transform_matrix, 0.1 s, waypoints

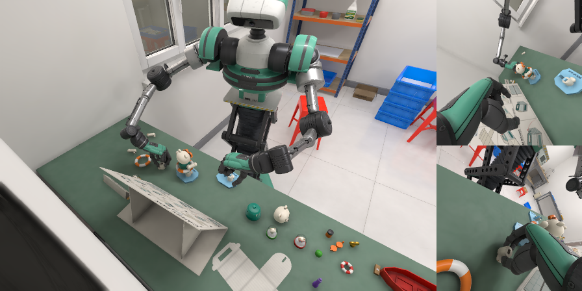R 463 -302 852, 21 15 -97, -59 81 0, 18, tips 15 29 124, 24 62 125, 5 62 125, -10 40 59, -21 40 53. L 555 82 1043, 20 -32 -92, 32 91 -25, 31, tips 15 -15 124, 15 -78 126, 6 -44 74, -10 -40 66, -22 -39 59. Base. Camera 983 248 1619, -66 -31 -68, -40 92 -2
right matrix: -0.780 -0.589 0.211 0.463 -0.569 0.808 0.151 -0.302 -0.259 -0.002 -0.966 0.852; gripper: 0.018; thumb: 0.015 0.029 0.124; index: 0.024 0.062 0.125; middle: 0.005 0.062 0.125; ring: -0.010 0.040 0.059; little: -0.021 0.040 0.053
left matrix: -0.928 0.316 0.199 0.555 0.242 0.914 -0.324 0.082 -0.284 -0.253 -0.925 1.043; gripper: 0.031; thumb: 0.015 -0.015 0.124; index: 0.015 -0.078 0.126; middle: 0.006 -0.044 0.074; ring: -0.010 -0.040 0.066; little: -0.022 -0.039 0.059
base: 0.000 0.000 0.000

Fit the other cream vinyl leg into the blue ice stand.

right matrix: -0.778 -0.596 0.201 0.463 -0.576 0.803 0.153 -0.301 -0.252 0.003 -0.968 0.881; gripper: 0.004; thumb: 0.017 0.048 0.118; index: 0.022 0.052 0.122; middle: 0.006 0.054 0.121; ring: -0.010 0.041 0.058; little: -0.021 0.041 0.052
left matrix: -0.931 0.311 0.193 0.555 0.240 0.916 -0.323 0.082 -0.277 -0.254 -0.927 1.044; middle: 0.006 -0.044 0.073; little: -0.021 -0.039 0.059
